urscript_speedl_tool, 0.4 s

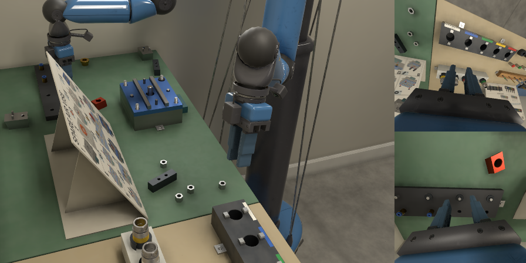R -390 781 1378, 1 100 0, 54 0 -84, 45. L 109 608 777, -9 96 -25, 48 -18 -86, 24. Base. Camera 1711, 2 58 82, 100 -4 0

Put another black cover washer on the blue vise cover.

speedl(in_tool([-0.016, -0.010, 0.034, 0.00, 0.00, 0.00]), a=5) # right
rq_move(132) # right
speedl(in_tool([0.000, 0.000, 0.000, 0.00, 0.00, 0.00]), a=5) # left
rq_move(190) # left
set_base([0.000, 0.000, 0.000])
